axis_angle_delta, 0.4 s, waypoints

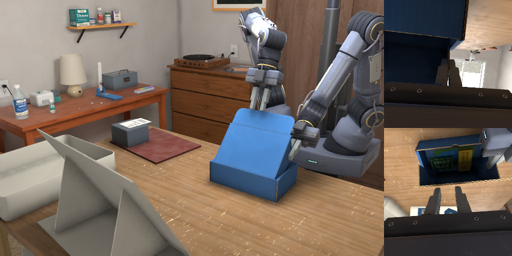R 466 -35 240, 39 2 -92, -5 100 0, 26. L 494 100 113, 91 6 -41, -8 100 -2, 2. Base. Camera 1479 532 570, -72 -61 -33, -64 77 -1

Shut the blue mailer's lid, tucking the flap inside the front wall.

right position: -2.3 -0.1 -2.4; rotation: 0.03 -1.00 0.00 6.9
left position: 0.0 0.0 0.0; rotation: -0.96 -0.10 0.27 0.2; gripper: 0.0
base: 0.0 0.0 0.0
